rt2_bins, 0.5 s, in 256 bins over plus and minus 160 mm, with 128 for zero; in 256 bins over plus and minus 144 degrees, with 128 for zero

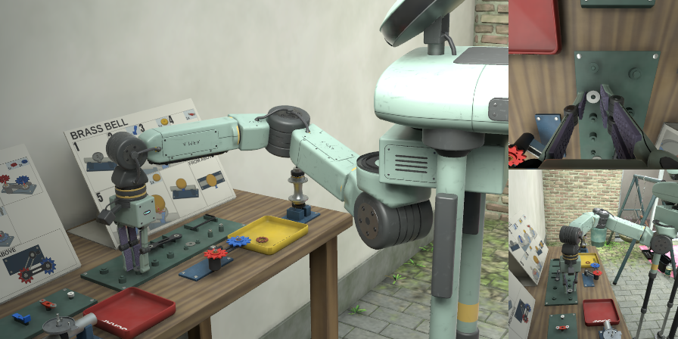R 751 78 36, 0 0 -100, 98 -22 0, 23. Camera -90 1233 675, 41 -86 -30, -91 -42 -4

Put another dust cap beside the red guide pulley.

0 128 128 128 128 128 128 222
